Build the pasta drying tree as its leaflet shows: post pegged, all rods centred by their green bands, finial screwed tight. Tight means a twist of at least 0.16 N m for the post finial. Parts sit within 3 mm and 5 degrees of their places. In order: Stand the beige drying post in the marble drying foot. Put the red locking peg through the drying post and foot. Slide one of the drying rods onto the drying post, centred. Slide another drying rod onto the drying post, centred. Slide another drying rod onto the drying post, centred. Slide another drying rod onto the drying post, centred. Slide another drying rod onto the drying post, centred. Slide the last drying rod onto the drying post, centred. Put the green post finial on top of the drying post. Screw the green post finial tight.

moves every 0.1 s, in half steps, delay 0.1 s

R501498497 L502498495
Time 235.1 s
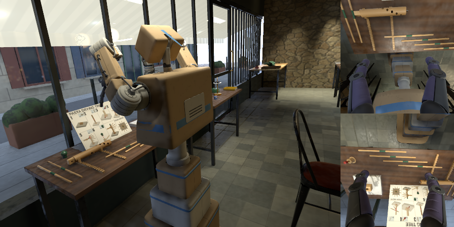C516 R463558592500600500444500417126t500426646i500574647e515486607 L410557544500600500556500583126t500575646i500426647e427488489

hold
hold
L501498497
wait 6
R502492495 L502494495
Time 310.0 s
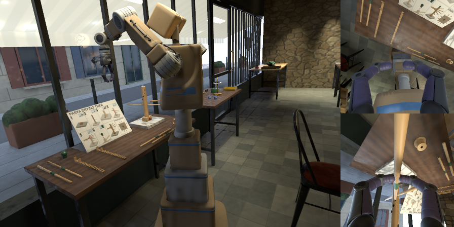C516 R499595701454588492519501402006t500488630i500511631e557494671 L411529545500600500515500599022t500520630i500481630e454456501

R483496494
R481496495
R481496495
R483496494
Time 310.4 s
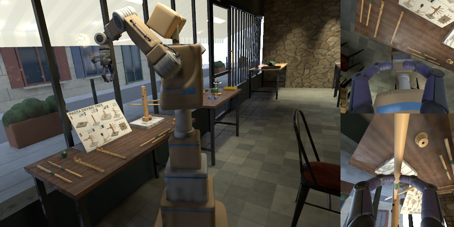C516 R495594700454588491519500402006t500488630i500511631e556494672 L411529545500600500515500599022t500520630i500481630e454456501

R483496494
R490496494
hold
hold
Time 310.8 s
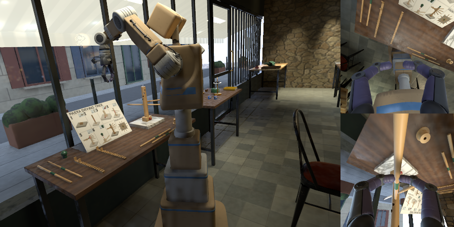C516 R491594699454588491519500402006t500488630i500511631e554495673 L411529545500600500515500599022t500520630i500481630e454456501

hold
hold
R485496494
R466496492
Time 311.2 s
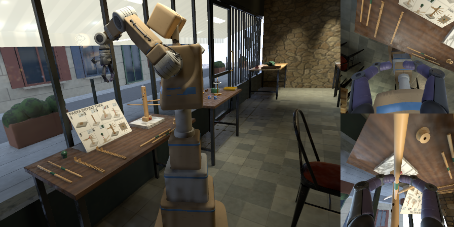C516 R491594699454588491519500402006t500488630i500511631e554495673 L411529545500600500515500599022t500520630i500481630e454456501

R447498487
R434498484
R427496484
R427496484
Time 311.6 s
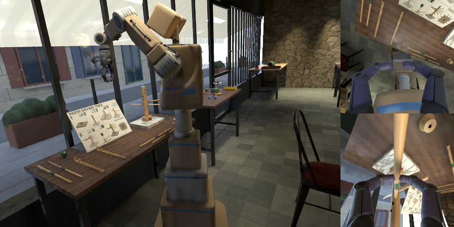C516 R480594697454588491519500402006t500488630i500511631e549497677 L411529545500600500515500599022t500520630i500481630e454456501

R426496482
R428496483
R426496482
R428496483
